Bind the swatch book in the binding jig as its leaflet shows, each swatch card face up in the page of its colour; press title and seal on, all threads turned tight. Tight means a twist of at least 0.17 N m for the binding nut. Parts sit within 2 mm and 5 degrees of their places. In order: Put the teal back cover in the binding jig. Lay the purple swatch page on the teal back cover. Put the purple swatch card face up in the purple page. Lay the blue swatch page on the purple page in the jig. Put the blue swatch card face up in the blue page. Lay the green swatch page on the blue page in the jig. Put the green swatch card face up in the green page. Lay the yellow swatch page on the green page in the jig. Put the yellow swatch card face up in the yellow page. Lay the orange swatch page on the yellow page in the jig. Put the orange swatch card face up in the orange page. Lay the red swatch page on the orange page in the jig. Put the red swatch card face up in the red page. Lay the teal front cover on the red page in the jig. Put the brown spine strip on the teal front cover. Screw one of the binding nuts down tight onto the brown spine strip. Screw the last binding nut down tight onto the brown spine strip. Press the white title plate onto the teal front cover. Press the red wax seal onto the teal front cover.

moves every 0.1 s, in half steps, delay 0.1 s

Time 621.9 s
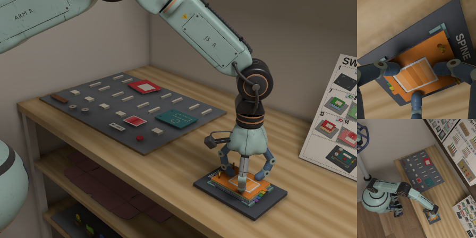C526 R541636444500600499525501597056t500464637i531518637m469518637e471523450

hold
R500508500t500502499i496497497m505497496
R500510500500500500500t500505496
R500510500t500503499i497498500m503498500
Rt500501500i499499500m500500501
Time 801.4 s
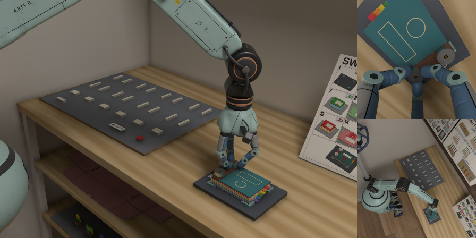C526 R537632458499600500411500545018t500483646i514508646m486510646e467517457

R505502497500562500500t500518490i478486484m522483484
R505502497501562498500t500518490i477485483m523482483
R503502497501564498500
R503502497500564500500
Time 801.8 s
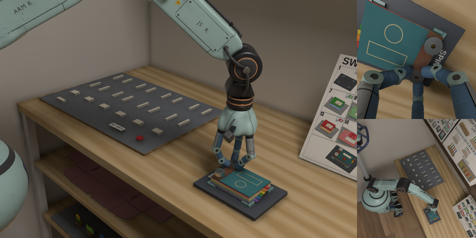C526 R537632458499600500441500581017t500484645i514509645m487511646e467517457

R505502497500562500500
R505502497500564500500
R505502495500564500500
R504502495500564500500
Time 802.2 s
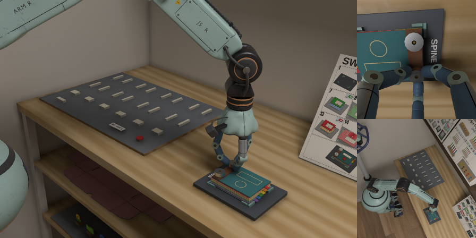C526 R537632458499600500485500599017t500483645i514508645m488511646e467518457

R503502497499564498500i476487484m521481484
R503502497499564498500
R504500495500562500500
R504502495500562500500i475487483m520481484
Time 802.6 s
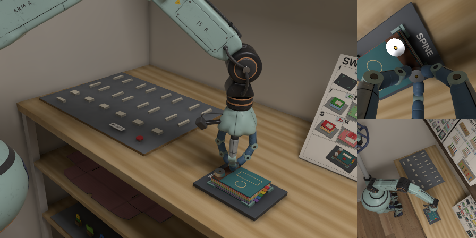C526 R537632458500600499533501594017t500483645i515508646m488511645e467517457

R504502495501564498500
R504500495501564498500
R504502495500564500500
R504502495500564500500
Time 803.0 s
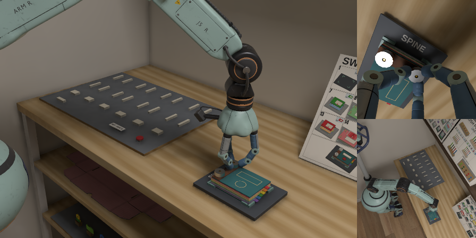C526 R537632458500600500572501569017t500483645i515508645m488510645e467517457

R504502495500562500500
R504500495501564498500
R502500494501564498500
R501502496500562500500
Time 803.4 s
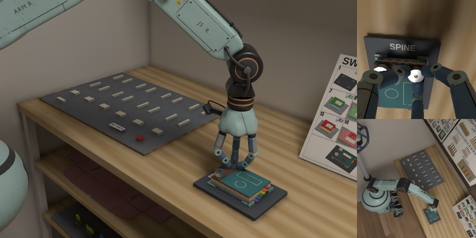C526 R537632458499600500596501528017t500482646i515508645m488509645e467518457

R501502496500562500500t501520490i475488484m519482485
R501500496500564500500
R501500496501564498500
R501502496501562498500
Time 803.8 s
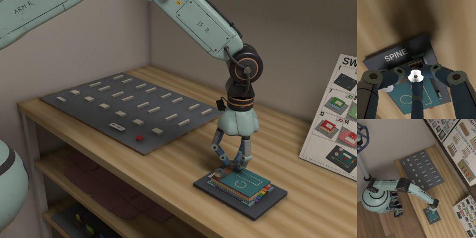C526 R537632458499600500598501481017t500482646i514508645m488509645e468518456

R501500496500564500500t501521489
R501500496500564500500
R501502496500564500500
R501500496498564499500t501521489i477488485
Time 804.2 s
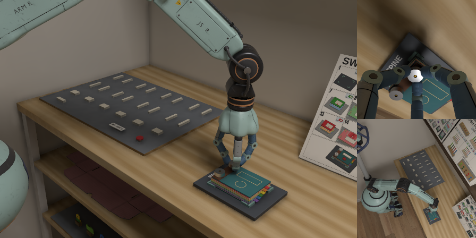C526 R537632458499600500578501438017t500482646i513508645m488509645e468518456

R501500498499562498500
R501502498501564498500t501521489i478488485m519482485
R501500498500564500500t501521488
R502500499500560500500t501521489
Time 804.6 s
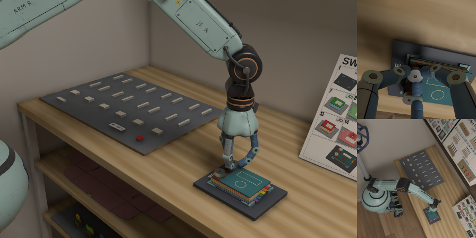C526 R537632457500600500541500409017t500481646i513508645m487509645e467518456

R502502499501546498500t501521489
R501500498500530500500t501521489
R500500500500490500500t501521489i478488486
Rt501521489
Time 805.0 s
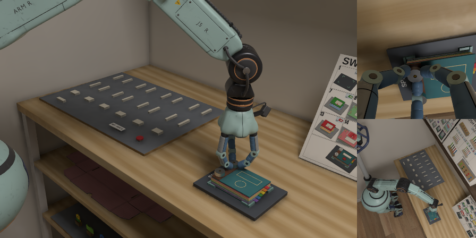C526 R537632457499600500508500400017t500481646i514507645m487509645e467518456

Rt501521489i479487486
Rt501521488
Rt501522488
R501500498500504500500t501522488
R501500498500516500500t501521488
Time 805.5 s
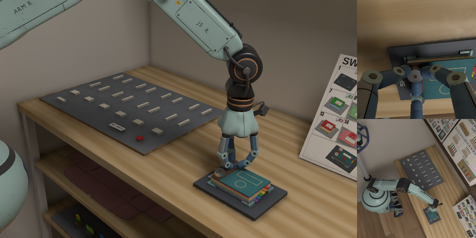C526 R537632458499600500516500401017t500481646i513508645m487508646e467517456

R502500499500526500500t501522488
R503502497500528500500t501522488
R503502497500530500500t501522488m519482485
R503502497498530499500t501522488
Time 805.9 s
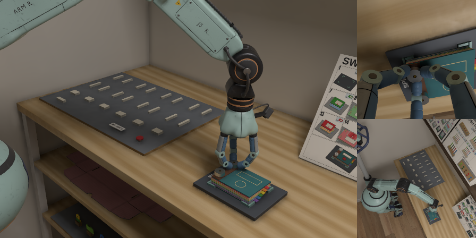C526 R537632457499600501498501400017t500481646i513507645m487508646e468518456

R503502497498530499500t501522488i480487486
R503500497500530500500t501522488i481487487m520484485
R503500497500530500500t501522488
R505502497500528500500t501523488
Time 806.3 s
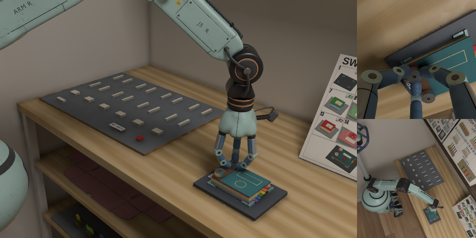C526 R537632457499600500476500403017t500481646i512507645m486507646e468518456

R504502499498524499500t501523488
R503500497498514499500t501523488i482487487
Rt501522488
Rt501523487
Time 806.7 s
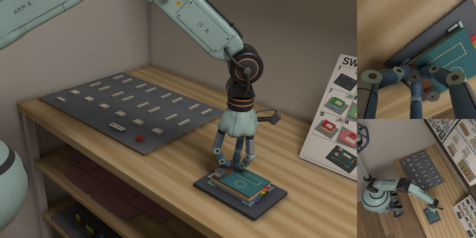C526 R537632457499600500463499407017t500481646i512507645m486507646e468518456

Rt501523487
Rt501523487i483486487
Rt501523487
Rt501523488
R505502497500502500500t501523488
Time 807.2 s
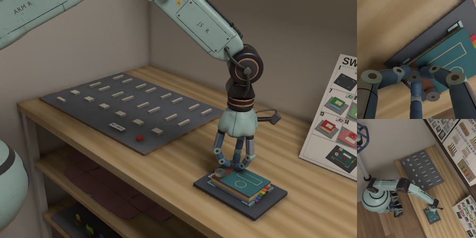C526 R537632457499600500463499407017t500481646i512507645m485507646e468518456

R504502499500512500500t501523488m521485486
R502500499501524498500t501523488
R502500499501528498500t501523488i483485488
R502500499498530499500t501523487
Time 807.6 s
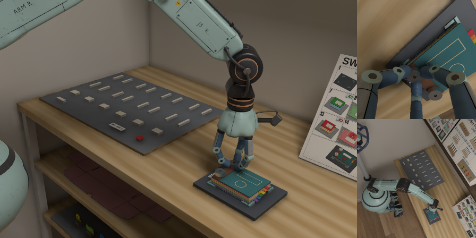C526 R537632457499600501452500412017t500481646i512507645m486508646e468518456

R503502497498530499500t501523487
R505502497500530500500t501523488i481486487
R505500497500530500500t501523488i481487487m518481486
R505502497500528500500t501523488i480488487
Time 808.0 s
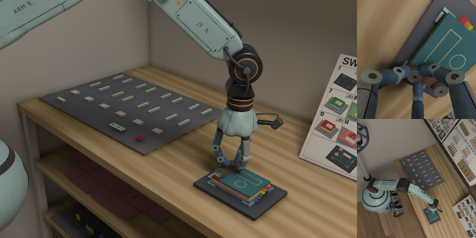C526 R537632458499600500434499425017t500481646i514505645m488511646e468518456

R503502497500522500500t501523487m517479485
R502500499500514500500t501523487i481490488m517478485
R502500501500510500500t501522488i484492490m518477484
R499500502498510499500t501522487i484493490
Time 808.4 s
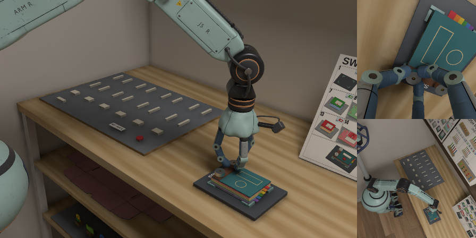C526 R537632457499600500424499435016t500482645i511503644m487512646e468518456

R499500502499510498500t501523487m518475483
R501500502501510498500t501522487i485494490
Rt501522488i484495491m517474483
Rt501522488m517473483
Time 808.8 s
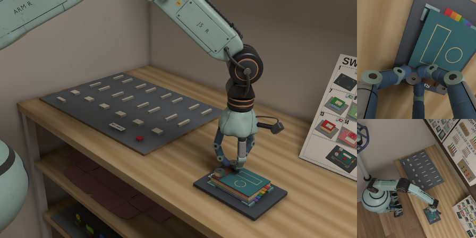C526 R537632457499600500420499440015t500482645i511503644m487512646e468518456

Rt501522488
Rt501522488i484496491m517472482
Rt501517492i488497494m516479487
Rt500506498i496499498m505493497
Rt500499500i501500500m499500500
Rt500497500i503501500m497501500
hold
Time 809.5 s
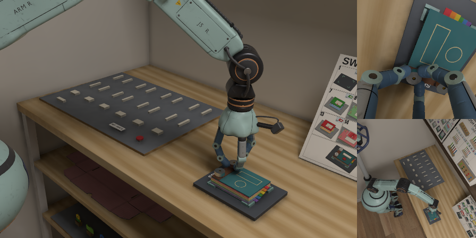C526 R537632457499600500420499440018t500481646i512504645m487514646e468518456

hold
Rt500501500
Rm499499500
R500500500500492500500
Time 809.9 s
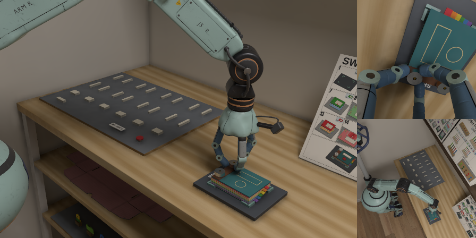C526 R537632457499600500420500440022t500479646i514505645m485515646e468518456

R500498500500452500500
R498498501500410500500m500499500
R495496503499390502500
R495496503499386502500t500501499
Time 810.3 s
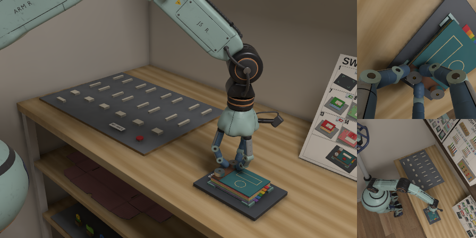C526 R537631457499600500455500411023t500479646i515505645m484514646e467517456

R498498501500384500500
R498500499500386500500t500502499i498499499
R500500500500386500500
R500502500500386500500t500502499i497498498
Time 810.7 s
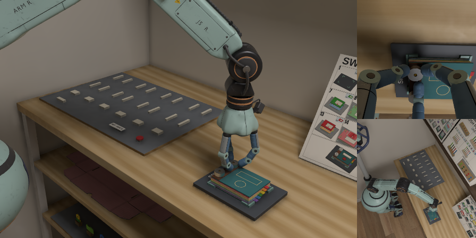C526 R537631458499600500539500408024t500479646i516508646m484514646e467517457

R498502499500386500500i497496498
R499502498499394502500t500503499
R498502499499434502500i496495498
R498502499500476500500i496494497
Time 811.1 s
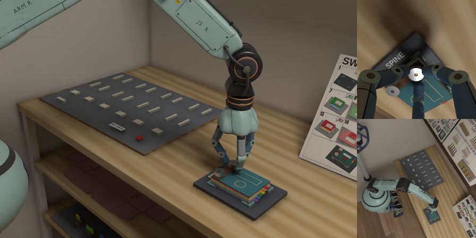C526 R537631458499600500593501464024t500480645i516509645m484514646e467517457

R498500499i496492497
Ri496491497
Rt500498501i501498500m502494500
Rt500497501i502500501
Ri502501501
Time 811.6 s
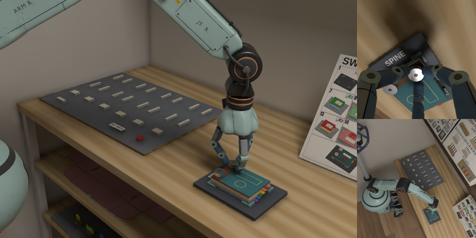C526 R537631458499600500595500468023t500480645i516509646m484513646e467517457

Rm504497500
Rm504498500
Rm500500499
Rt500508497i489493495m510494494
Rt500516493i479487488m520488487
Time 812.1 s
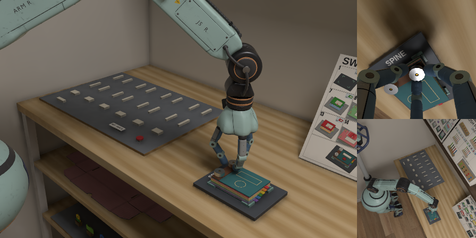C526 R537631457499600500595501468024t500477646i518511647m486508647e467517456

Rt500521489i473484481m526485481
Ri474485482
R500500500500502500500i476485483
R500500500500512500500t500518491i478484484
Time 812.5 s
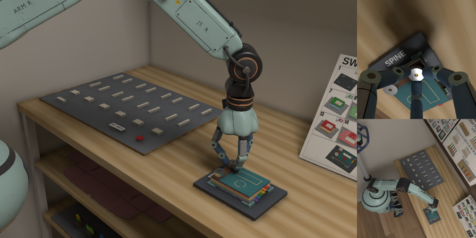C526 R537631457499600500595501468017t500481645i513511645m488507645e467517456

R502500501500524500500i478483484
R502502499500528500500
R502502499500528500500
R502502499500528500500m521485483
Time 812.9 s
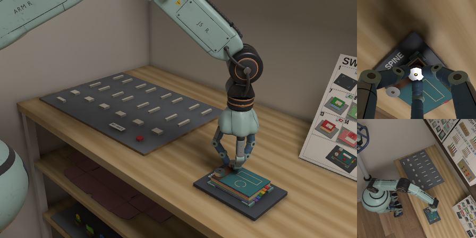C526 R537632457499600500588501452017t500481645i515508645m490508645e467518456

R502502501500530500500t500517491i478488486m518486486
R502502501500530500500t500519490i475488484m520484484
R502502501500530500500m519483485
R502502501500530500500i474490485
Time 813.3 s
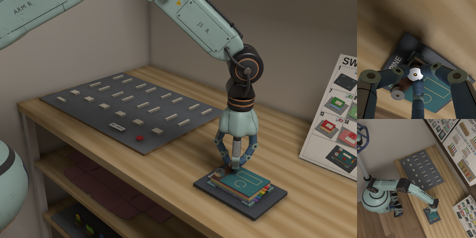C526 R537632457499600500575501434017t500480645i516506645m492509644e468518456

R501502502500528500500i474491485m517481485
R501502502500516500500
Ri473493485m515479485
R500500500500498500500
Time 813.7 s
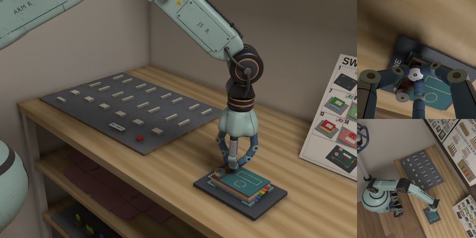C526 R537632457499600500565501424017t500480645i517505645m493510644e468518456

Ri472494485m515478485
hold
Ri472494485m514477485
hold
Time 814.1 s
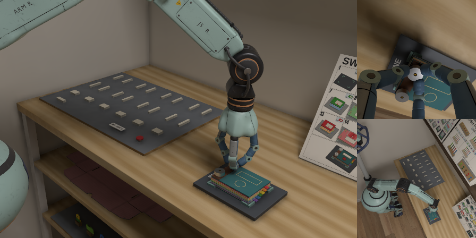C526 R537632457499600500566501425017t500480645i516506645m492509644e468518456

Rt500513494i483494492m511488491
Rt500502499i497499499m502498499
Rt500498500i502500500m499501500
Rt500496500i503501500m497502500
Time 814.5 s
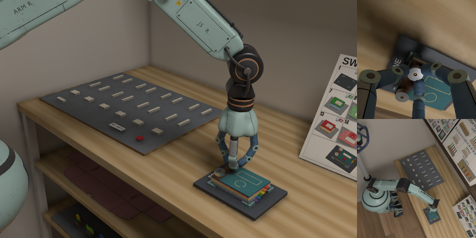C526 R537632457499600500566501425019t500479646i517506646m492510645e468518456

Ri502501500
hold
Rt500501500i501501500
Rt500503500
Rt500502500i501502500m494502501
Rt500500501i501503500m492501501
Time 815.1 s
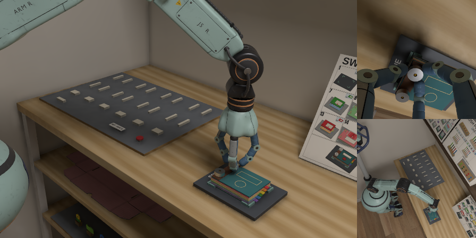C526 R537632457499600500565501424025t500477645i520508646m489512645e468518456

hold
Rt500499500
hold
R499494502t500496500i503502501m496502501
